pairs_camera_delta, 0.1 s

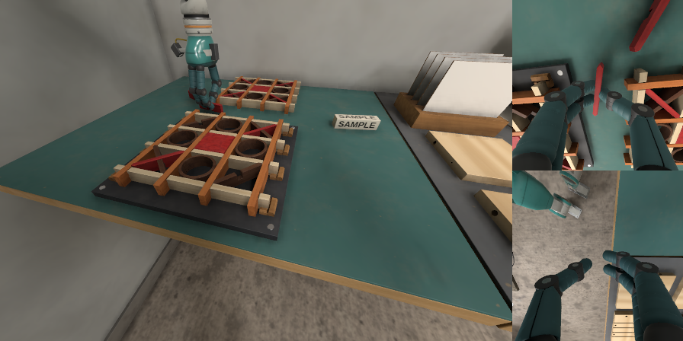R 212 91 82, 0 74 67, 19 -66 73, 15, tips 0 -17 145, 12 15 147, -12 16 146. L -127 -188 497, -1 77 63, 42 -57 71, 1, tips 0 9 144, 12 -8 147, -12 -10 146. Base. Head 42 42. Camera 1042, 0 -74 -67

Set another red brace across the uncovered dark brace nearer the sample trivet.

R: position x=+0 y=+0 z=+0 rotation rx=-0.1 ry=+0.2 rz=+0.0 grip=+1 thumb thumb_x=+0 thumb_y=+0 thumb_z=+0 index index_x=+0 index_y=+0 index_z=+0 middle middle_x=+0 middle_y=+0 middle_z=+0 | L: position x=+1 y=-12 z=-26 rotation rx=+0.0 ry=+2.6 rz=+3.0 grip=-1 thumb thumb_x=+0 thumb_y=-30 thumb_z=-20 index index_x=+0 index_y=+27 index_z=-16 middle middle_x=+0 middle_y=+25 middle_z=-14 | base forward=+0 left=+0 turn_left=+0.0 | head pan=-0.1 tilt=+0.0
